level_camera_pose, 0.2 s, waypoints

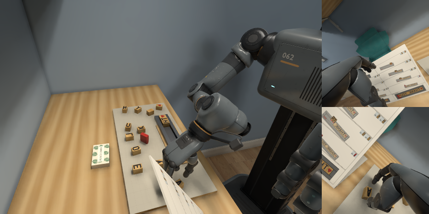R 68 450 345, 0 100 0, -92 0 -40, 21, tips 17 20 123, 26 72 125, 6 43 75, -13 40 66. L 191 169 139, 0 100 0, 86 0 51, 96, tips 17 13 122, 29 -106 123, 6 -107 125, -18 -107 121. Base. Camera 509, 2 53 85, 100 -4 0
R517612336500600500408500460021t500500500i500500500m500500500r500500500 L548542285500600500586500551096t500500500i500500500m500500500r500500500 B500500500

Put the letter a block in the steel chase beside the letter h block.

R517613336499600501408500460022t499500500
